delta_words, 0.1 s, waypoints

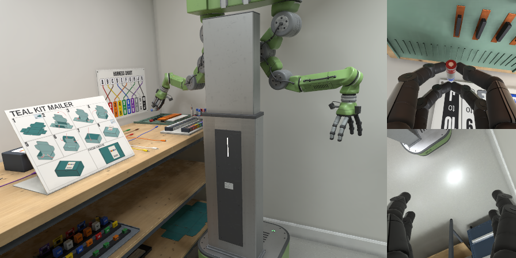R 665 333 1206, 0 100 0, 87 0 50, 126, tips 18 -74 147, 18 74 147, -18 74 147, -18 -74 147. L -297 282 2069, -48 83 27, -39 7 -92, 12, tips 18 13 146, 18 -15 146, -18 -5 145, -18 5 145. Base. Camera 370, -1 22 98, 100 5 0

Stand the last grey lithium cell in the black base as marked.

R right 0 tipaway 0 L right 32 up 31 near 17 tipaway 1 ccw 6 tipright 10 close 11t500470482i500542472m500538470r500462471 B500500500
